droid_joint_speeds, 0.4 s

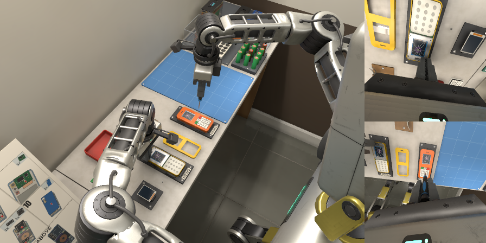R joints 115 37 -104 88 -70 92 18, 480 -179 167, 0 0 -100, 52 -85 0, 16. L joints 102 13 -112 75 106 -75 69, 505 41 32, 1 0 -100, -19 98 -1, 3. Torso joints 303. Base. Camera 160 307 759, 38 -48 -79, -76 -65 3

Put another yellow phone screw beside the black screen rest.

[0.00, 0.00, 0.00, 0.00, 0.00, 0.00, 0.00, 1.00, 0.02, 0.00, 0.01, 0.00, 0.01, -0.02, 0.00, 0.97, 0.000, 0.000, 0.000, 0.000]
